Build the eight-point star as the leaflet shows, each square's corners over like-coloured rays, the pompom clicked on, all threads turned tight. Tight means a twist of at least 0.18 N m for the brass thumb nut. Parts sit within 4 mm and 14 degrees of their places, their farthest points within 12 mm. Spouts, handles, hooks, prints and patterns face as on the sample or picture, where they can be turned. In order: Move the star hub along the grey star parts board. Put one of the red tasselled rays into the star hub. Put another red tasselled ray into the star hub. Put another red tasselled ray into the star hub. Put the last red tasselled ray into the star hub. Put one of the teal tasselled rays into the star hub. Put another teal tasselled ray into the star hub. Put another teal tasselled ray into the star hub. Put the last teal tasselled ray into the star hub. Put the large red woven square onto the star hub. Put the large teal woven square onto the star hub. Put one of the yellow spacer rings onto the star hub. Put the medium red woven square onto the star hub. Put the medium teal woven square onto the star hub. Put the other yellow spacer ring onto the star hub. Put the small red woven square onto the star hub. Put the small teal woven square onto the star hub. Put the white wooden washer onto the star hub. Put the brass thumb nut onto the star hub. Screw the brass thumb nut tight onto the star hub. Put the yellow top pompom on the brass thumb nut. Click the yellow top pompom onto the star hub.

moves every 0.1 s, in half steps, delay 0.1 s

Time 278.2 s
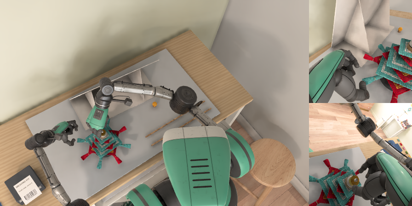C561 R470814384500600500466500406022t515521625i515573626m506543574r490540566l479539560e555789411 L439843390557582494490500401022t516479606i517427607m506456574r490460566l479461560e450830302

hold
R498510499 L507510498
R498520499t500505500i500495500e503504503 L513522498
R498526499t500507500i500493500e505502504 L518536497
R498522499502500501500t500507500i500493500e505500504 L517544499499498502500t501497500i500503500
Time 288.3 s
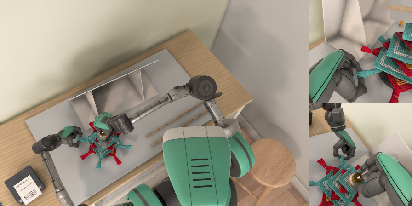C561 R471821384501600500423501563010t513529624i517565626m507544564r490540557l479540552e568758408 L443854390557582494490500400005t516469607i518442610m506455563r490457555l478458551e452834298

R497496495502540501500t501500500i499501500m500500501r500499501l500500501 Lt499495496i504518487
Rt501499500i500501500e486514498
R501498498501498498500t501499500i501502500
R500500500499460497500t500498500i500502500e518522535
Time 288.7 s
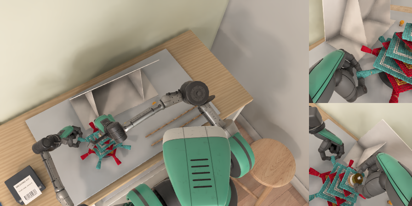C561 R471820384500600501443500582013t513528624i516567626m507544565r490540558l478540553e560760403 L443854390557582494490500400005t516469607i518443610m506455563r490457555l478458551e452834298

R499500502499414497500t500495500i500504500m500500501
R501500504499386497500t501495500i499504500m500499505r500500503l501499502
R501500504500380500500i499502500m500500506l501498503
R499500502498384499500m500500506r500500503l500499505e538566554
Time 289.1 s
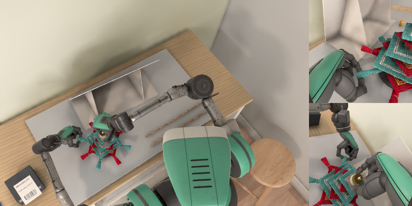C561 R471820384502600500407501537019t514523624i516571626m507543568r490539560l479539554e567766414 L443854390557582495491500400006t516470608i518443609m506455563r490457555l478458551e452834298

R500502500498390499500t501500500m499500504r500500502l500500504
R497500501498392499500t501500500m499500503r500500502
R499502502498392499500r500500502
R500502500498390499500t500503500i499496499r500501503l500500501
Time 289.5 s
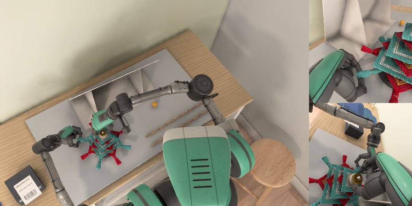C561 R471820384501600501408501462020t515522624i516571626m506543573r490539563l479539558e571780422 L443854390557582495491500400006t516470608i518443609m506455563r490457555l478458551e452834298

R500502500498384499500t500505500i499493499e433542460
R499500497498386499500e420508441
R499498496498424499500t500504500i500498500
R501500498500468500500t500504500i500501500
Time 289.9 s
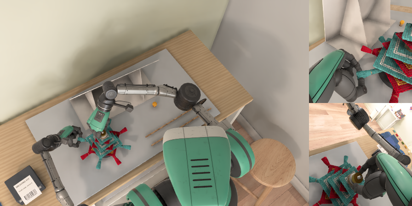C561 R470820384501600500460500408014t515526624i515567625m506543573r490540566l478539559e559789415 L443854390557582495490500400006t516470608i518443609m506455563r490457555l478458551e452834298

Rt501505499i501495499
Rt501511497i502488497m500500498r500500498l501501498
R500498500500510500500t501509497i502489497m501500497r500500497
R500498500502550501500t501509497i501489497m501500497l501500497e544486535
